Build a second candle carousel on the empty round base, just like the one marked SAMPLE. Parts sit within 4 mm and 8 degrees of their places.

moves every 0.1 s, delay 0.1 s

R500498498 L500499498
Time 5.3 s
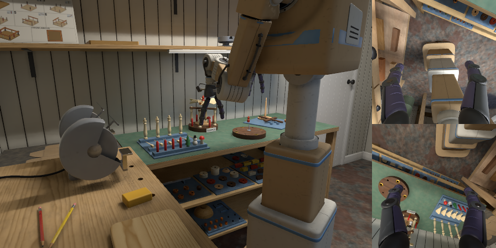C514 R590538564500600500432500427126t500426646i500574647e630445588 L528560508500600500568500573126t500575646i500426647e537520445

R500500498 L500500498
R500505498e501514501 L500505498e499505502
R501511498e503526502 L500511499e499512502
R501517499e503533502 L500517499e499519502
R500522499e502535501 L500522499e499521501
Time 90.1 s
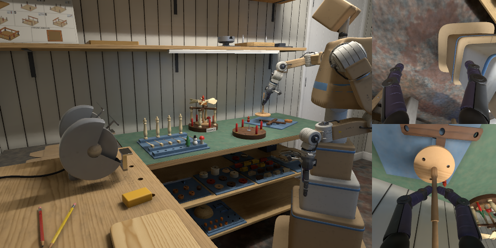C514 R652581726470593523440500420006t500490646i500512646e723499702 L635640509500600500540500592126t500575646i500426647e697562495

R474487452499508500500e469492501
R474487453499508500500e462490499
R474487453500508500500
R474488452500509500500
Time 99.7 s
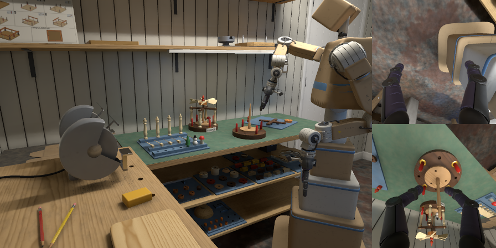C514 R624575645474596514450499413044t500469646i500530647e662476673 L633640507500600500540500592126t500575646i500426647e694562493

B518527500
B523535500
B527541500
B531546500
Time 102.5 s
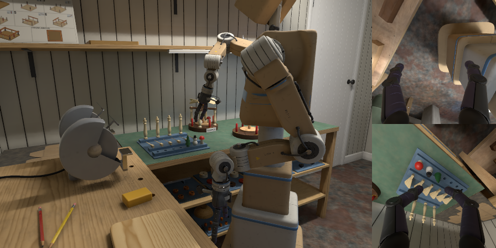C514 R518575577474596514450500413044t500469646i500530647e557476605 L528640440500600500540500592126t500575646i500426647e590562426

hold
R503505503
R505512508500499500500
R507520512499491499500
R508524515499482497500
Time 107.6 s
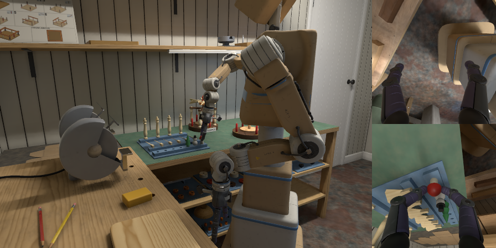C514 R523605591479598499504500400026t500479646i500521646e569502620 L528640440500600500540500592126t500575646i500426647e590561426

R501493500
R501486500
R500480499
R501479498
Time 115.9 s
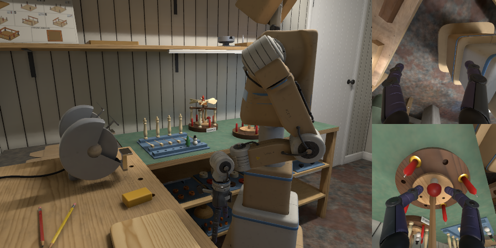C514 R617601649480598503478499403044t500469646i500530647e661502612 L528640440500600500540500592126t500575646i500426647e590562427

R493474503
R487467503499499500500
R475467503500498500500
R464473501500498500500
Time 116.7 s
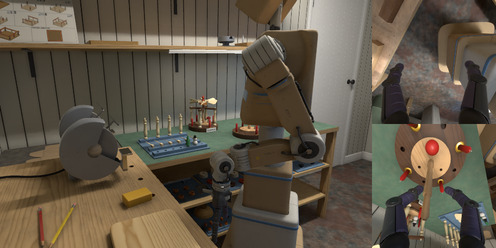C514 R594586650480598502482499402044t500469646i500530647e648499622 L528640440500600500540500592126t500575646i500426647e590562427

R452495473500496500500
R454492468500496501500
R458489464500496501500
R461488462500496501500
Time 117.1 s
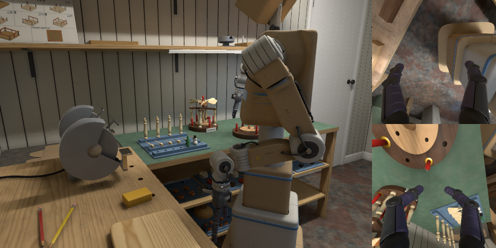C514 R574584639480598502487499401044t500469646i500530647e636499628 L528640440500600500540500592126t500575646i500426647e590562427

R463487459500496500500
R464487459500496500500
R464490458500496500500e456496509
R462494458500496500500e450494506 Le500501498
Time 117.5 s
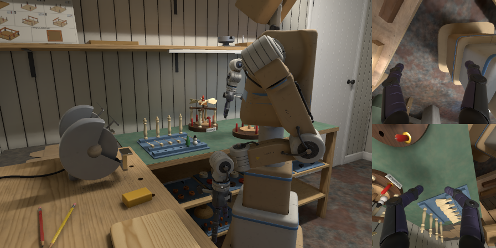C514 R558580623479598501492500400044t500469646i500530647e620499632 L528640440500600500540500592126t500575646i500426647e590561427

R461499459500496500500
R462503461500497500500
R461508461500497501500
R461513463500497501500
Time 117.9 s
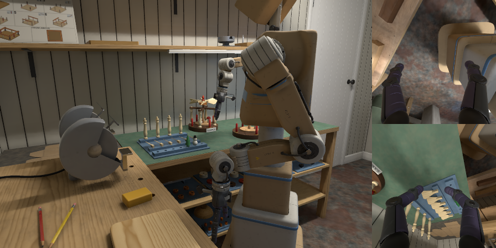C514 R542580607480598501497500400044t500469646i500530647e596498632 L528640440500600500540500592126t500575646i500426647e590562426

R461516465500497501500
R462518467500497501500
R464520470500497501500e457512479
R467521473e462512478
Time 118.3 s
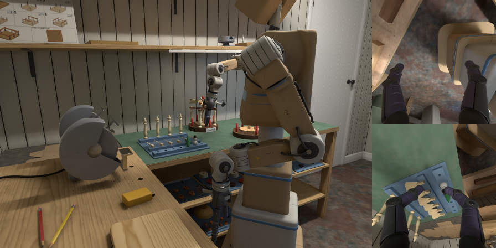C514 R525588593479598500502500400044t500469646i500530647e576503624 L528640440500600500540500592126t500575646i500426647e590562426

R475516480e472508482
R484511487500499501500e483509487
R492505494e491504493
Re498503498
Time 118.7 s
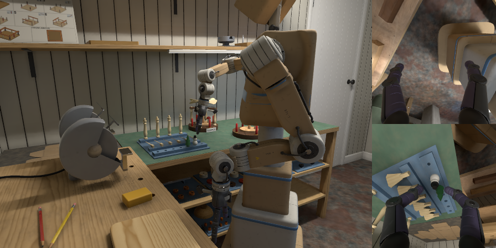C514 R516595586479598499503500400044t500469646i500530647e567506619 L528640440500600500540500592126t500575646i500426647e590562426

hold
hold
R501499499
hold
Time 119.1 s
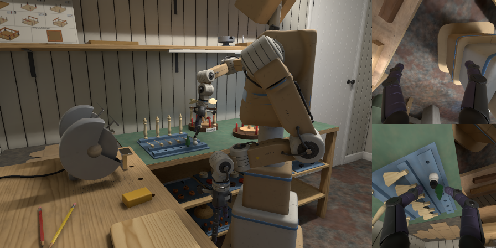C514 R515595586479598499503500400044t500469646i500530647e567506619 L528640440500600500540500592126t500575646i500426647e590561427

hold
hold
hold
R502499500
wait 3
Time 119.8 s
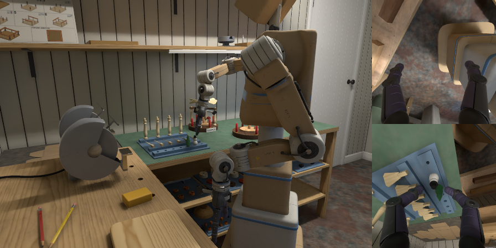C514 R516595586479598499504500400044t500469646i500530647e567506619 L528640440500600500540500592126t500575646i500426647e590562426

R500504500t500505500i500495500
R499510500
R497516499t500501500i500499500
R497518499t500506498i500492498
R497517500t500501500i500499500
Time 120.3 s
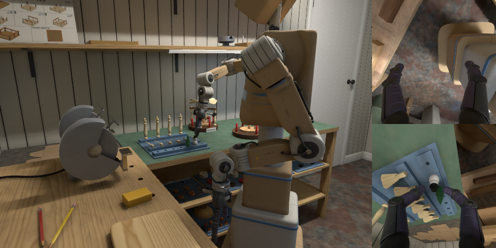C514 R515600586479598499504500400037t500473646i500527646e566510618 L528640440500600500540500592126t500575646i500426647e590562426

R498513500501500500500t500506499i500493499
R499506499t500498501i500502501
hold
hold
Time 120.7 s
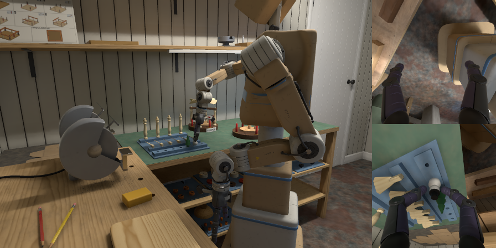C514 R514605586479598500504500400030t500476646i500523646e566512616 L528640440500600500540500592126t500575646i500426647e590561427

Rt500499500
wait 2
R500499499t500505500i500495500
hold
Ri500495500
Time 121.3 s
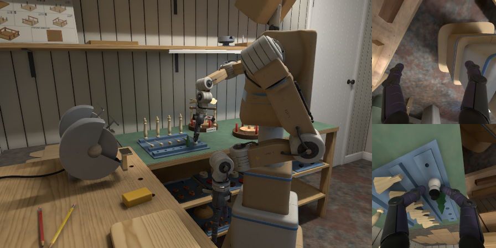C514 R514605586479598500503500400030t500477646i500523647e566512616 L528640440500600500540500592126t500575646i500426647e590562427

Rt500505500i500495500
R501498499t500505500i500495500
Rt500505500i500495500
R500497499t500501500i500499500
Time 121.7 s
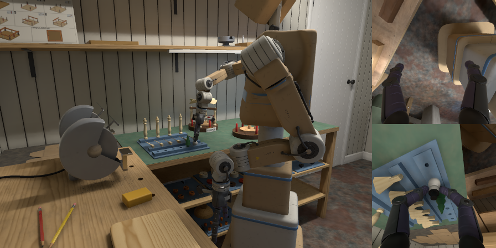C514 R514605586479598500504500400020t500482646i500518647e566512616 L528640440500600500540500592126t500575646i500426647e590562427

R500492499t500503498i500494497
R501486499t500507497i500488495
R501481499t500509496i500486494
R500480499
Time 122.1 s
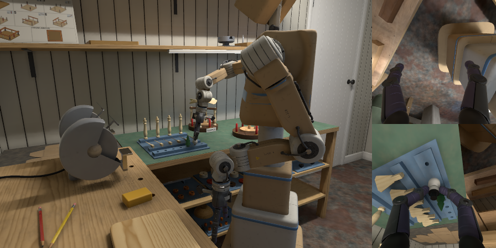C514 R514602586479598500503501400017t500483646i500517646e566510617 L528640440500600500540500592126t500575646i500426647e590562427

R500485499i500488496
hold
R501498499
hold
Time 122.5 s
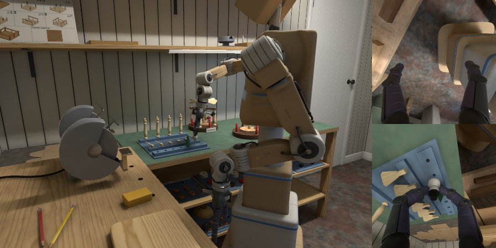C514 R514597586479598500504501400017t500483645i500517646e566508618 L528640440500600500540500592126t500575646i500426647e590562427

hold
hold
R502490503
R503482509500502500500
R505474521500507500500
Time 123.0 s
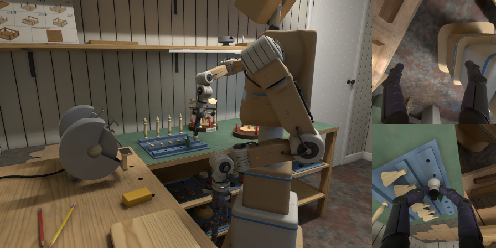C514 R514595587479598500503500400017t500483645i500517646e567506619 L528640440500600500540500592126t500575646i500426647e590562427

R508472532500514500500e518482514
R510476544500520500500e522484515
R511484551500523500500e523489514
R511491555500526500500
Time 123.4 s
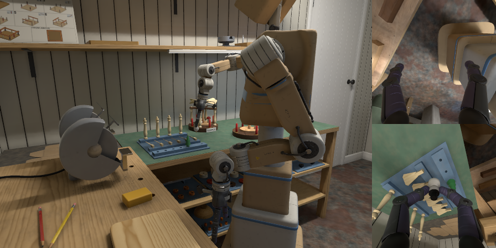C514 R517586601479598504482500402017t500483645i500517646e576500625 L528640440500600500540500592126t500575646i500426647e590562427

R511496555500528500500
R511500554500529500500
R512502554501530500500
R514503553501530500500
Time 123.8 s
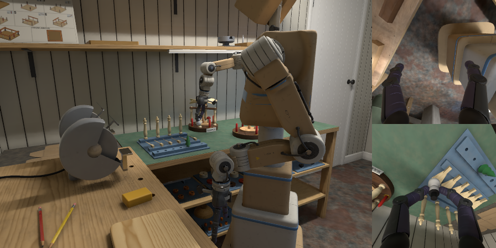C514 R522585625482598511444499417017t500483645i500517646e584500628 L528640440500600500540500592126t500575646i500426647e590562426

R517504551501531500500
R523504550501532500500
R529503546502532500500e510500504
R537502541502533500500 Le499500500
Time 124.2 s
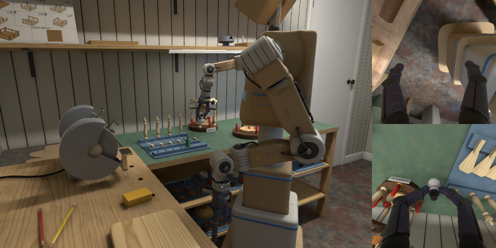C514 R530587647489598518414500449017t500483645i500517646e588501630 L528640440500600500540500592126t500575646i500426647e590562426

R543501533501532500500
R550501524501532500500
R554501515501532500500
R555499506501531500500
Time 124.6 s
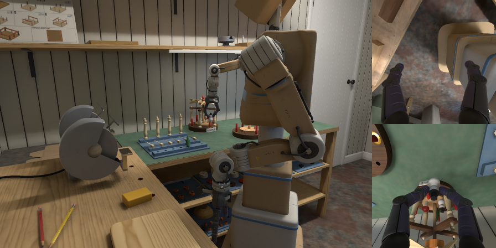C514 R549589660499598522400500493017t500483645i500517646e599501632 L528640440500600500540500592126t500575646i500426647e590562427

R557499499501530500500
R556500494500529499500
R557502490500529499500
R554505485500527500500
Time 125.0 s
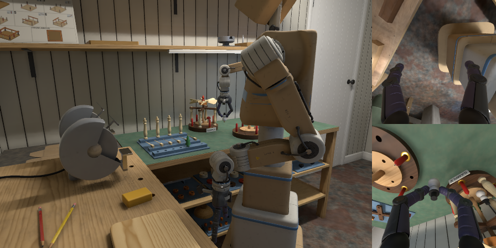C514 R572589659508597521406500535017t500483645i500517646e615502633 L528640440500600500540500592126t500575646i500426647e590562427

R552507480500524500500
R546509475500521499500
R539511472499518499500
R527510475499511500500
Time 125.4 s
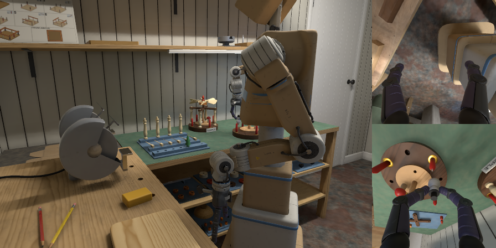C514 R593593650515597518423500564017t500483645i500517646e629501630 L528640440500600500540500592126t500575646i500426647e590562427

R518507482
R509503489
hold
hold
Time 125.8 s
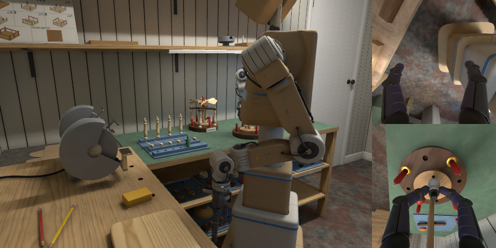C514 R599596644516597517427500569017t500483645i500517646e632501629 L528640440500600500540500592126t500575646i500426647e590562426

hold
hold
hold
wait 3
R501501499t500513495i500480491
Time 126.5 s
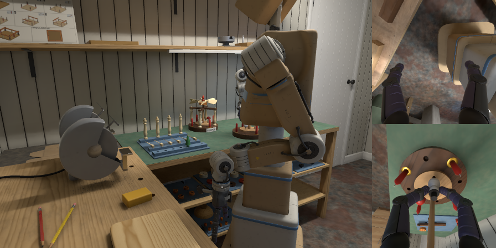C514 R599596644516597516427501569017t500483645i500517646e632501629 L528640440500600500540500592126t500575646i500426647e590562426

R502504499501500500500t500516493i500475488
R502504498t500517493i500474488
R501502498
R500502499
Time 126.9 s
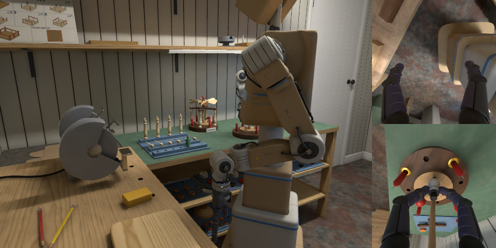C514 R599598644516597517427500569016t500484645i500516646e632502629 L528640440500600500540500592126t500575646i500426647e590562426

R500502499
R500502499
R501502499
R501502499
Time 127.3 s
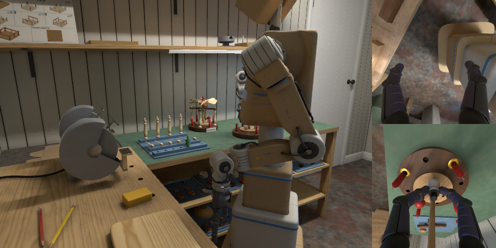C514 R599599644516597517427500569015t500484645i500516646e631502630 L528640440500600500540500592126t500575646i500426647e590562426

hold
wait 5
R501499499
R501496499
R501494499
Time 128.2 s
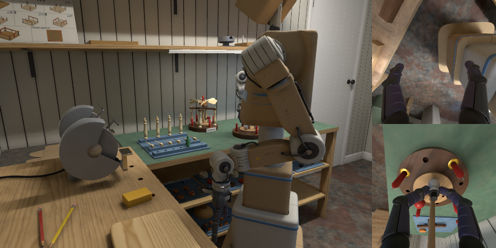C514 R599599644516597517427500569015t500484645i500516646e632502630 L528640440500600500540500592126t500575646i500426647e590562426

R501493499
R500494498
hold
R500498499
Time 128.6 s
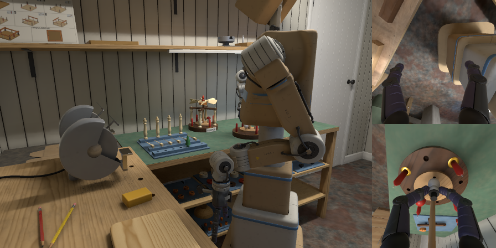C514 R599597644516597517427500569015t500484645i500516646e632501629 L528640440500600500540500592126t500575646i500426647e590562426

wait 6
R500498498
hold
hold
hold
R500500499
R500502499
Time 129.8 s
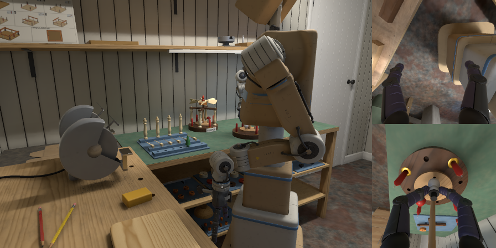C514 R599597644516597517427500569015t500484645i500516646e632501629 L528640440500600500540500592126t500575646i500426647e590562426

R500502499501500501500
R500501499
R501501499
R501502499
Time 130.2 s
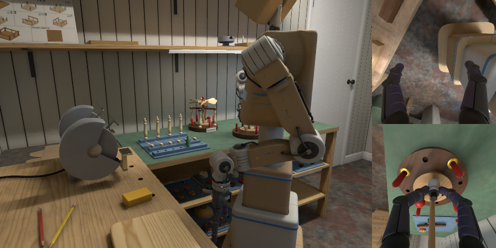C514 R599598644515597518427499569015t500484645i500516646e632502629 L528640440500600500540500592126t500575646i500426647e590562426

R501502499
R500501498
R500500498
hold
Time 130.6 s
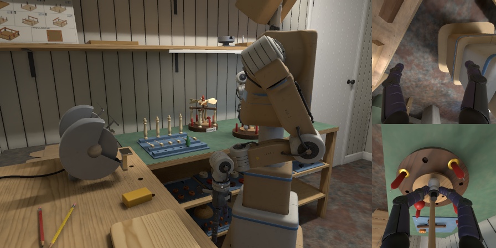C514 R599600644515597518427499569015t500484645i500516646e632502629 L528640440500600500540500592126t500575646i500426647e590562426

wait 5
R501500499
R501502499
hold
hold
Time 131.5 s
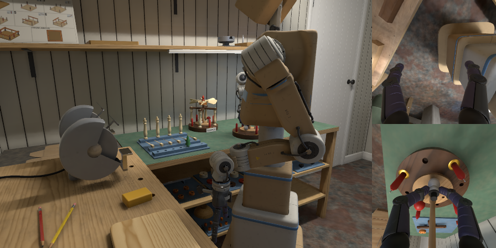C514 R599601644515597518427499569015t500484645i500516646e631502630 L528640440500600500540500592126t500575646i500426647e590562426

hold
Rt500509497i500487496
R500499499t500501500i500499500
Rt500498500i500502500
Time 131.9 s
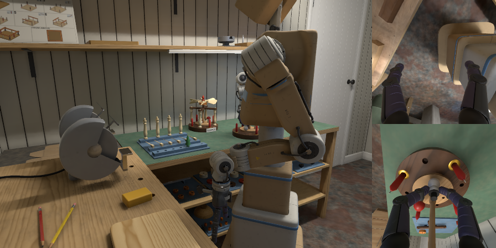C514 R599601644515597518427499569017t500483646i500517646e631502630 L528640440500600500540500592126t500575646i500426647e590562426

Rt500496500i500504500
Rt500493500i500506500
Rt500493500i500507500
Ri500505500
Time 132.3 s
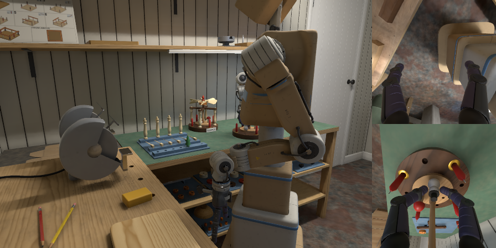C514 R599601644515597518427499569029t500476646i500522646e631502630 L528640440500600500540500592126t500575646i500426647e590562426

hold
R499494498
R497488497
R492480493500496500500
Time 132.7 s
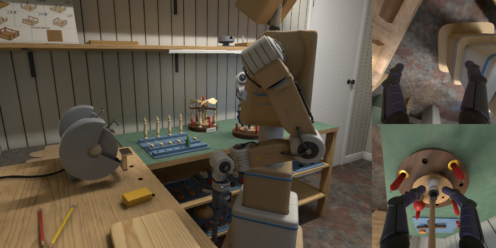C514 R599599644515597518427499569034t500474646i500525646e632502630 L528640440500600500540500592126t500575646i500426647e590562426

R483472488499488500500
R475471485500480499500
R469478485500475499500
R465483485500473500500e477494506 Le500500500
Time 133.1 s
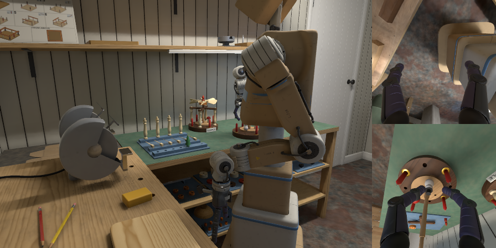C514 R589589639510597521413499549034t500474646i500525646e628501631 L528640440500600500540500592126t500575646i500426647e590562426

R462488484499470500500e474491506
R458490485500466500500e471492505
R458495483500464499500e469496504
R459499483500464500500e473499502
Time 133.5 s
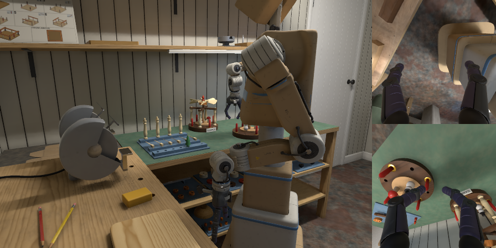C514 R572586633501597523400500505034t500474646i500525646e616498633 L528640440500600500540500592126t500575646i500426647e590562427

R461500482499464500500e475498501
R464500481499465501500
R464500480499464501500
R466501479500464501500
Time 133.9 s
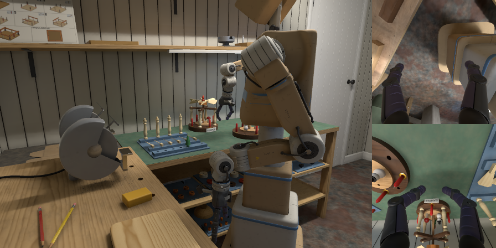C514 R556587626490598520411500455034t500474646i500525646e607498633 L528640440500600500540500592126t500575646i500426647e590562427

R466501477500464500500
R467501476500465500500
R468501474500464500500
R469501473500464500500e476499496
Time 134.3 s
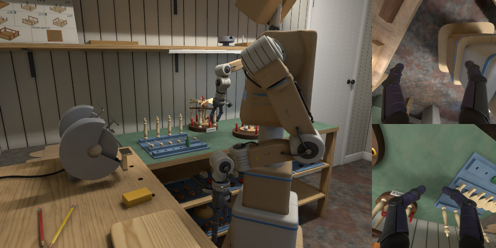C514 R542588617482598512444500417034t500474646i500525646e597499632 L528640440500600500540500592126t500575646i500426647e590562427

R470502472499465500500e475498494
R469502471499464500500e473500492
R469503469500464500500e470501490
R468503468500465501500
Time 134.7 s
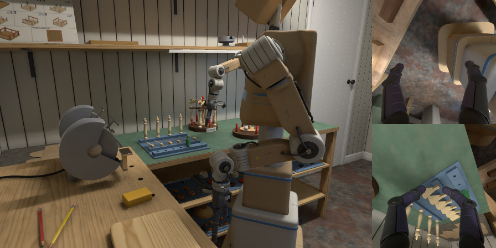C514 R529590605480598501492500400034t500474646i500525646e585499629 L528640440500600500540500592126t500575646i500426647e590562427

R466503465500464501500
R466503464500465500500
R466503464500469500500
R466502465500473500500
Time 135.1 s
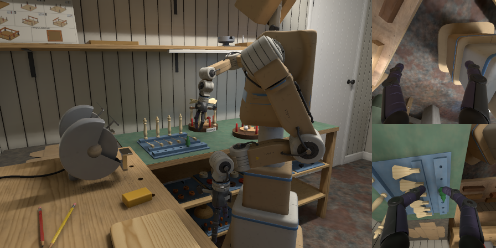C514 R514592591482598491540499408034t500474646i500525646e569500621 L528640440500600500540500592126t500575646i500426647e590562426

R472501472500483501500
R481500480
R490499489
hold
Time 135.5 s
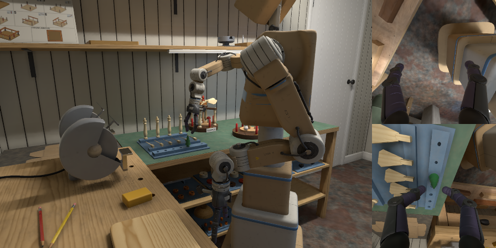C514 R505593582483598488553499415034t500474646i500525646e560501614 L528640440500600500540500592126t500575646i500426647e590562426

hold
hold
hold
hold
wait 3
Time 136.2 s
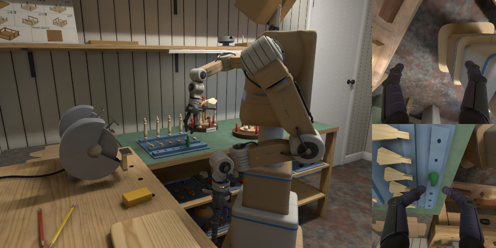C514 R505593582482598488553500415034t500474646i500525646e560501614 L528640440500600500540500592126t500575646i500426647e590562426

hold
hold
R501499500
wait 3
R501504499t500501500i500498500
R500511498t500507498i500489497
R498517497t500503500i500496499
R497519497501500500500t500509498i500487496
